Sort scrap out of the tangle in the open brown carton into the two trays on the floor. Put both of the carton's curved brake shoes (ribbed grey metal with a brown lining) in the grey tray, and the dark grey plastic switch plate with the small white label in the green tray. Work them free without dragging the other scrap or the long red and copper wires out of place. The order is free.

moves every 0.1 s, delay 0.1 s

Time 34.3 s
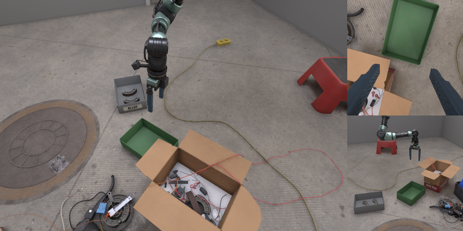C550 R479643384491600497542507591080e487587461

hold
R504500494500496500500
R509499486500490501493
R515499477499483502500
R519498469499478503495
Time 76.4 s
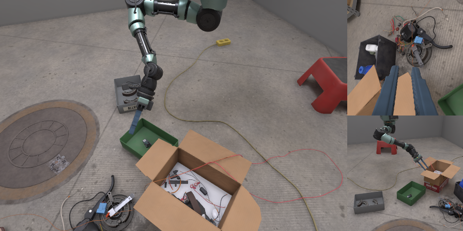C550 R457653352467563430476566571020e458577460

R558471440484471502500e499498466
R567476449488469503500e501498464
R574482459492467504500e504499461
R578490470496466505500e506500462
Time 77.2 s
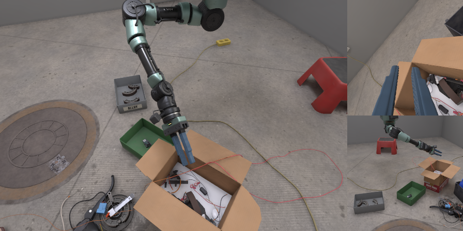C550 R514640316539546420430571506020e462574426

R539527506509475519500e518498464
R528529505510479521500e519498466
R516528502509483523500e520497469
R505525498507488524500e521497471
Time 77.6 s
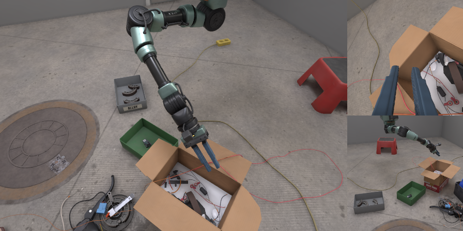C550 R533651317551567446416552484020e469573411

R498520493505491524500e521498474
R493513489503494523500e521496477
R490508486501497521500e520496480
R489503484499498520500e518495484
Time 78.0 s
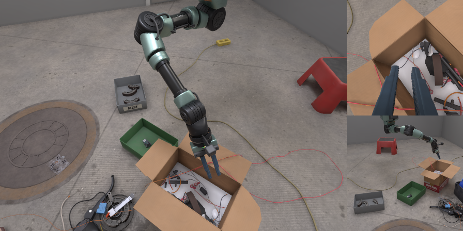C550 R533660314531586459406522474020e478572399

R490499484498499518500e518497484
R491496485497501515500e514499488
R492495487497501511500e511499491
R494496490498501509500e509498494
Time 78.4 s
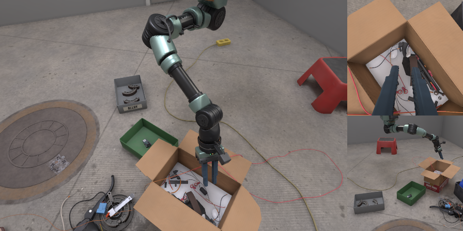C550 R528659308507590457404495473020e485571392

R496497493498501506500e507499495
R498498496499500503500e503500498
R500499498499500501500
hold
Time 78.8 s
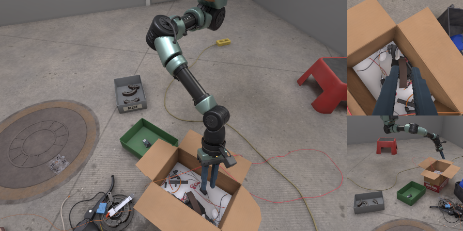C550 R526658304498589455405485474020e488571390

hold
R500512498501500499500
R501525495501499498500
R502537493501499496500
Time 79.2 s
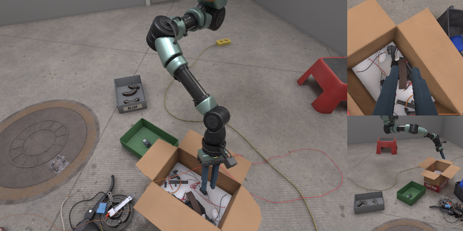C550 R527660304499589455404485474020e489572389

R502545491501499495500
R502550491501499495500
R502551490501498495500
R502548490501498495500
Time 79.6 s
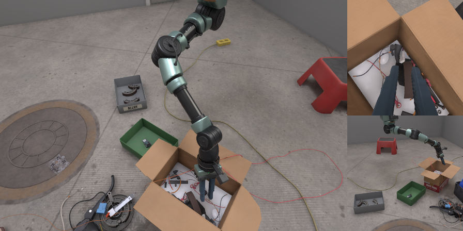C550 R527679300505590457404492473020e492587387

R502543491500499496500
R502533493500499497500
R501523495500499498500
R500511497500500499500
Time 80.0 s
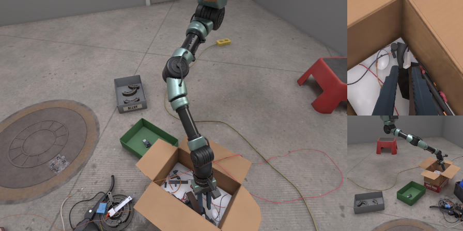C550 R528698296512590458405499470020e500604386

hold
hold
hold
R499506495500501500500
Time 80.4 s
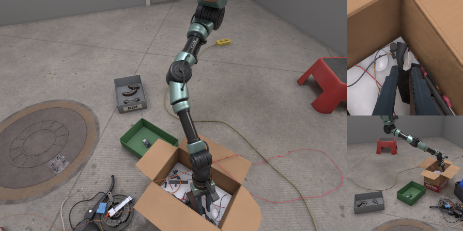C550 R528701296513590458405500470020e502607385

R499512491500503500500
R500513492
R500510494
R500509495
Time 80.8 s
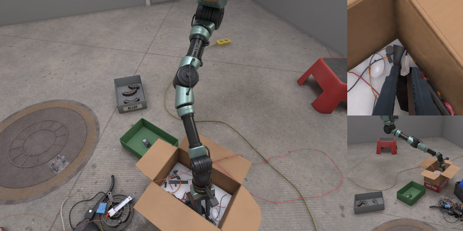C550 R528705292512590458404500473020e510612384

R501508496
R501505498
R500501499500501500497
R501500500
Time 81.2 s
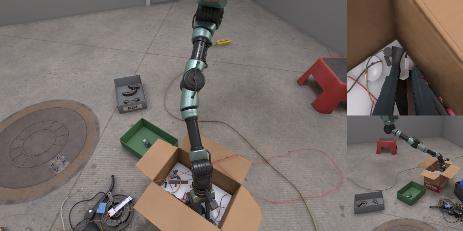C550 R528708291512590458404500473020e514614384

R502499501500500500497
R502499501
R501499500500500500497
hold
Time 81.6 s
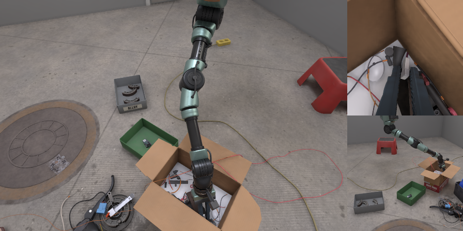C550 R529707292512590458404500473012e514614384

R501499500500500500497
hold
R500500500500500500497
hold
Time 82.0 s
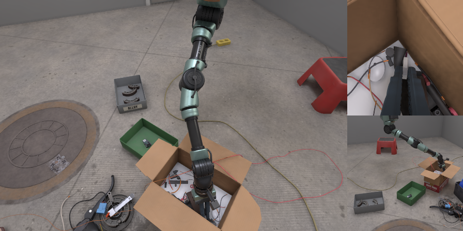C550 R529707292512590458404500473008e513614384

R500500500500499500500
R500500500499496501500
R500500499499493503500
R501500499499490505500
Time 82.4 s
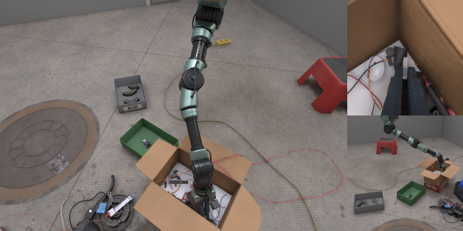C550 R529707291512590458405498469007e513614384

R502500499498488506500
R500500499498487506500
R500500499498488506500
R500500499499491505500
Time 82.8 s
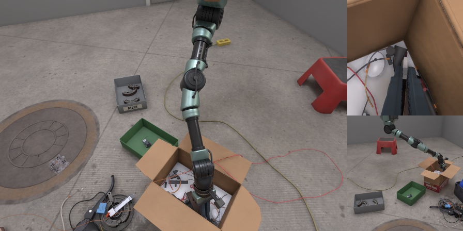C550 R530707291512590458412489453007e514614384

R500499499499493503500
R501500500
R501500500500500500500
R500499501501505498500
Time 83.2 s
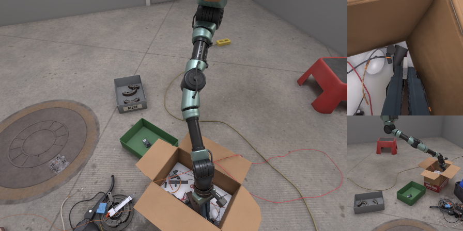C550 R530707291512590458417485446007e515614384

R499498501502510495500
R499497501502515493500
R499497502502517492500
R500497502502514493500
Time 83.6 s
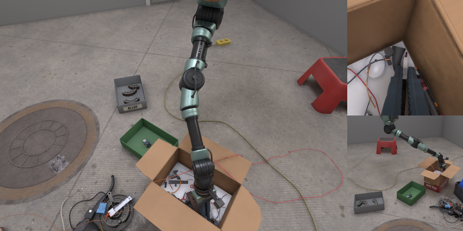C550 R530706291512590458408494461007e513613384

R500498501501510495500
R500499500501506498500
R500500500
hold
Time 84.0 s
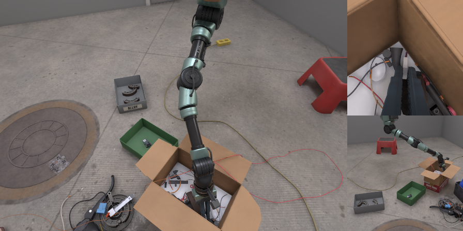C550 R530705291512590458404500473007e512612384

hold
R500500501500506497500
R501500501501513495500
R501499501502518493500
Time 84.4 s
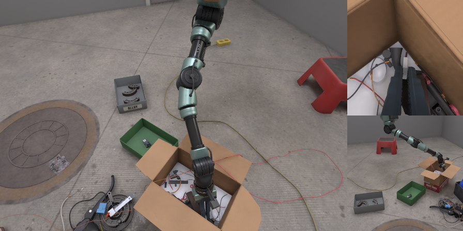C550 R529705292511590457402503480007e511612384

R502499501502522492500
R500499501502523492500
R501500501503522492500
R501501502503519493500
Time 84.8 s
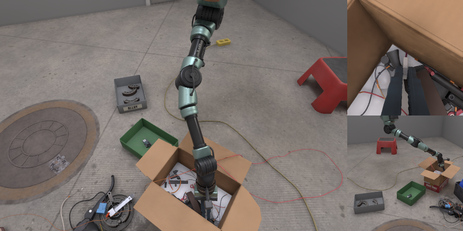C550 R530705292508590457402514512007e510611383

R501501501502515494500
R500502500501509497500
R499504500500504499500
hold
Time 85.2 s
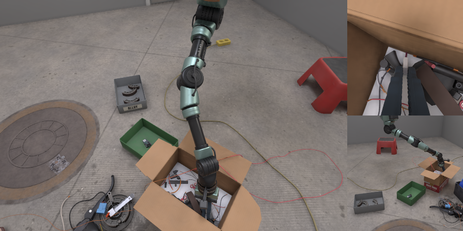C550 R530706292506591458407521531007e512611383

R499501500500500500506
R500500500
hold
hold
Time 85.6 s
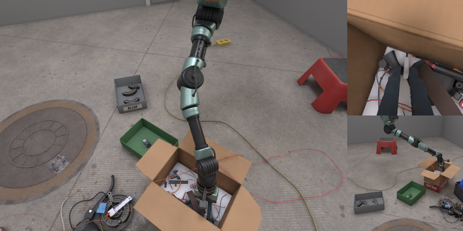C550 R530706293506591458407521531013e512611383

hold
R500500500500500500504
hold
hold
hold
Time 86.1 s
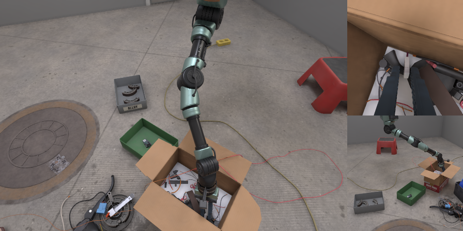C550 R530706293506591458407521531017e512611383

R499499501
R499497501
R499495502
R500492504
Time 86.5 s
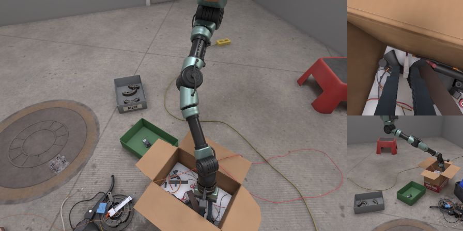C550 R530706293506591458407521531017e511610383

R498484508500497501500
R495480512501493502509
R490486514504485505500
R486495514507476508509
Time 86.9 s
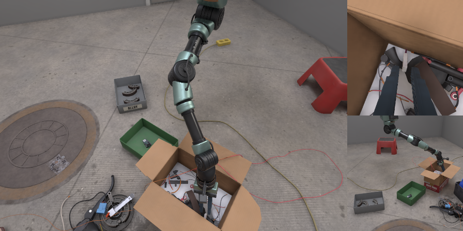C550 R529700296507591458405519526025e503604384

R484498513507472509500
R485500513507472509506
R487502511506475508500
R489505509504480506500
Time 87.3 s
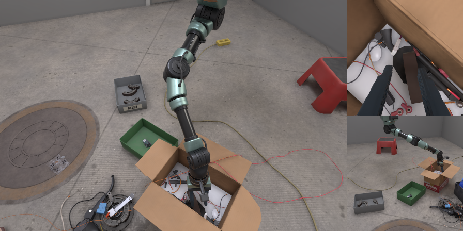C550 R522698302508595471401505490040e499603385

R493510505502488504500
R497515502501495502500
R500517501
R500515500
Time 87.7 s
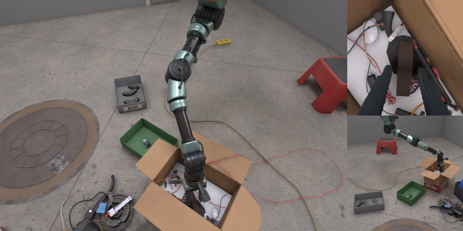C550 R519702305508597477405500470040e501606385

R500509500
R500502500500500500479
R500500500
hold
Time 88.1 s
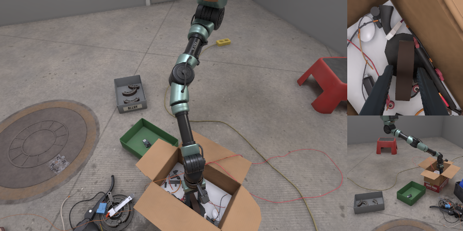C550 R519706305507597477405500470025e504609385

hold
R500499500
R500495499
R500490499500500500490
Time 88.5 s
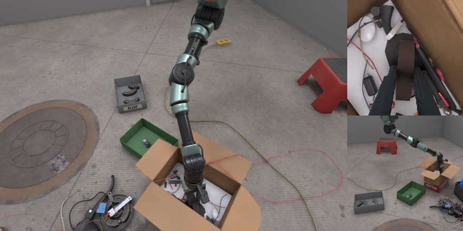C550 R519706305508597477405500470025e504609385

R500483500
R499477502
R499477503
R499480502
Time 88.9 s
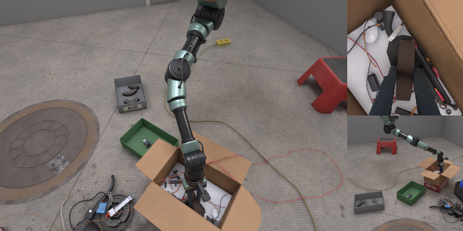C550 R519698305507597477405500470024e498602386

R500488501
hold
hold
hold
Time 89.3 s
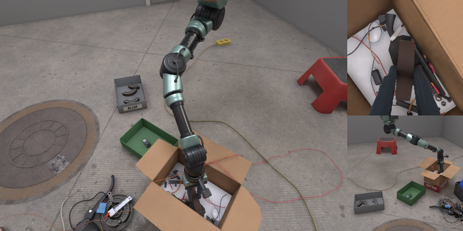C550 R519694306507597477405500470024e496600386

R501485499
R502468498e492476500
R503453497
R503446498
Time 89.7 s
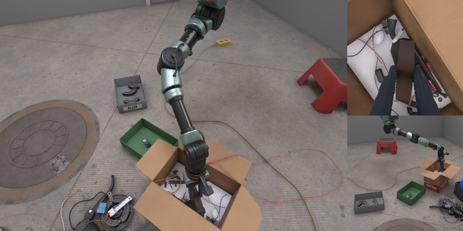C550 R519685305507597477405500470024e495595386

R498442503500502501500
R490447512500504501500
R477466525499507502500
R463486537499511503500
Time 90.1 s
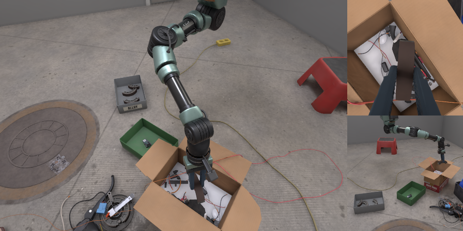C550 R517661308505597475403498474024e488579389

R457497543499513503500
R457501544499512503500
R457502545499512503500
R457501544498513503500
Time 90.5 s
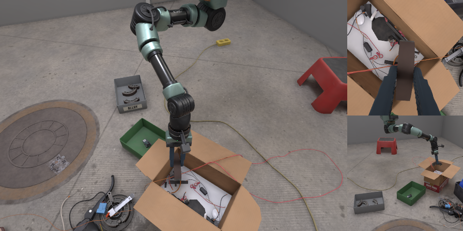C550 R498660327495596473401493492024e474568405

R456501544498513503500
R456502545499512503500e481494543
R457502544499512504500e483498544
R457501544499513504500e485502547
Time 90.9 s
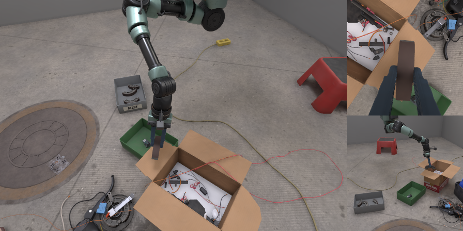C550 R479660347486595472401488512024e465562423

R456501544499512503500e488504548
R457501544498512503500e493501546
R457502545498513503500
R458503547499513503500
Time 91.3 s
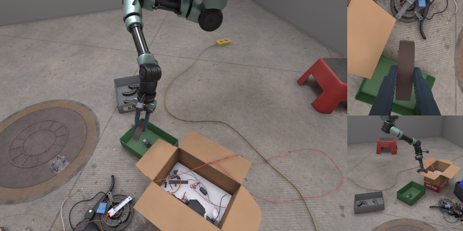C550 R458661369474593473407484533024e460563449

R462505549499513502500
R466507551499513502500e504511549
R470510552499513501500
R474513554499514500500
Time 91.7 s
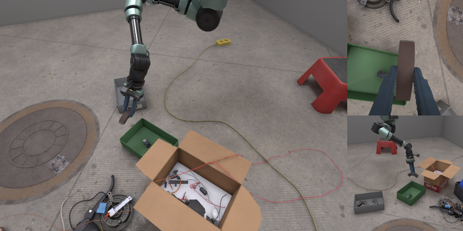C550 R444664389468592477415482549024e461564465

R479516555499514498500
R483518556499513498500
R487520557499513497500e517505536
R491521557499513496500e518505533
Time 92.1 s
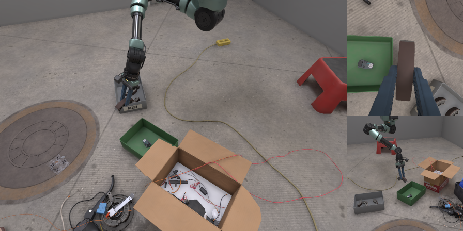C550 R436671414466592482426486566024e467568484

R491522557499513496500e519506531
R492523557499513496500e518506526
R493522557499513496500e520510526
R492522557499513496500e522516527
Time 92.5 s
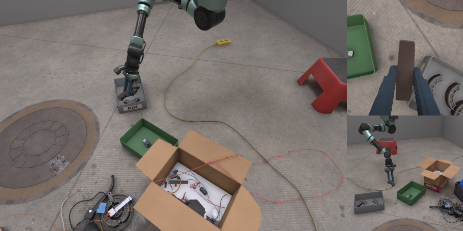C550 R432681439469594487440491580024e475571497

R492522557499513496500e525523527
R492522557499513497500e527527526
R493522556499513496500e525525521
R493524556499513496500e521525515
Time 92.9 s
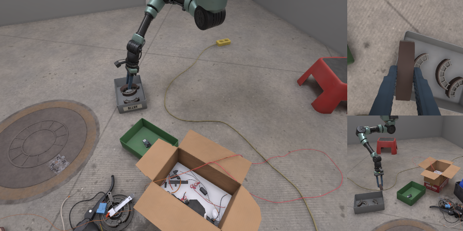C550 R429691464472596491457496590024e486580509

R493530552499512497500e518532510
R494536545500511497500e511534503
R496546531500507498500e508545496
R498553517500504499500
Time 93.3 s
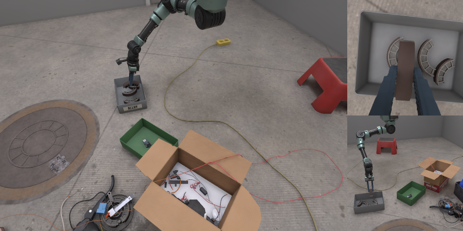C550 R426706485476597494473500596024e494593513

R499548506e499540485
R499537501e502535486
R499526499e503526489
R500519499
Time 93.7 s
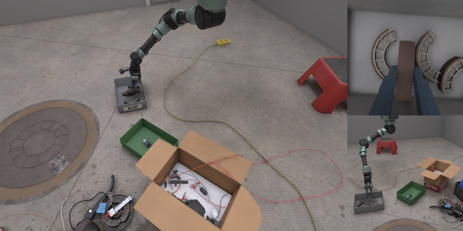C550 R426725488477597494475500597024e495612508

R499514499
R500513500
R500508500
hold
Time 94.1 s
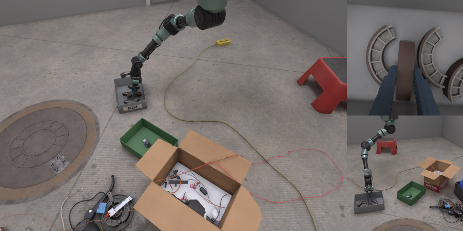C550 R426732488477597494475500597024e495618504

hold
R500500499500500500511
R500500500
hold
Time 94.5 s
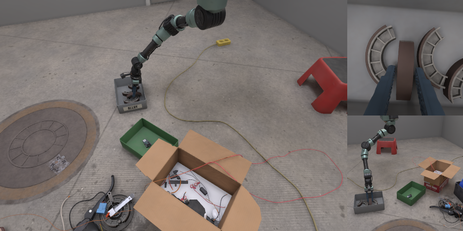C550 R426732488476597494475500597035e495618504

hold
R500498500
R500487500
R500475500
R500463501
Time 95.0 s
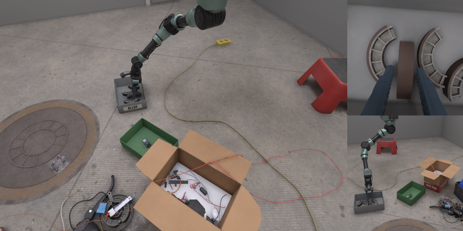C550 R426729488477597494475500597035e495617505

R502456501500500500506
R504453501
R506453501499500499509
R508454502
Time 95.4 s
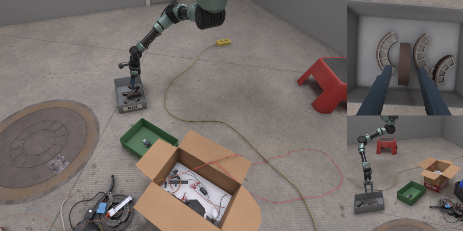C550 R427711488476597494475499597041e498604513

R508457502500500500500
R507467501
R504477501
R502488501
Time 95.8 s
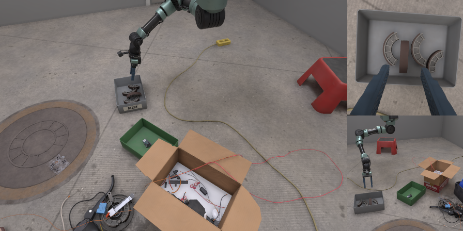C550 R430693489476597494475500597050e504591519

hold
hold
hold
hold
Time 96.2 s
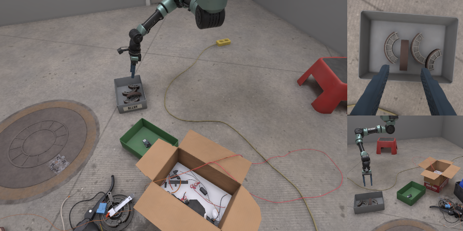C550 R431690489476597494475500597050e505589519

hold
hold
hold
hold
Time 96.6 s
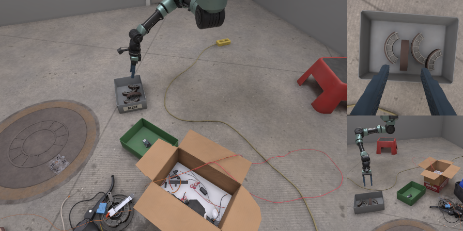C550 R431690489476597494475500597050e504589519

hold
hold
hold
hold
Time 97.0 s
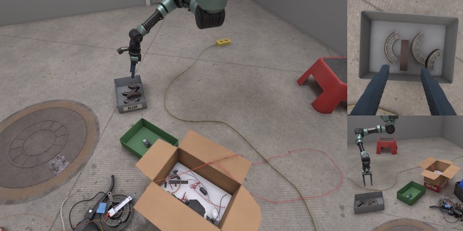C550 R431690489476597494475500597050e504589519

done
